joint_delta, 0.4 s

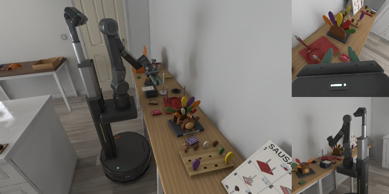R joints -25 6 134 -64 63 118, 357 -89 244, 33 -72 -60, -81 -55 21, 49. Torso joints 455. Base. Camera 107 -1051 744, 13 84 -53, 98 -19 -5

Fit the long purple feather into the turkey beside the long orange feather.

R812502510339327473500 B500500500
